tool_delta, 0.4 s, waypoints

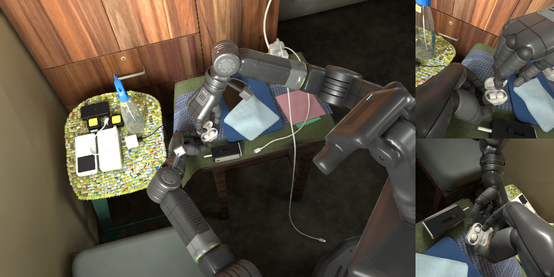R -77 1047 633, 11 99 4, -80 11 -59, 15, tips 15 26 125, 15 69 125, 6 43 74, -10 40 66, -22 39 60. L -101 1090 610, 72 53 45, 55 -5 -83, 12, tips 15 -29 124, 15 -66 125, 6 -45 62, -10 -43 56, -22 -42 51. Camera 1633, -7 87 49, 100 8 0

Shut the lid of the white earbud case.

R486496485500500500499t500500500i501500500m500500499l500500500 L500500500500500500488t500492498i501509498m500500500r500501500l500500500
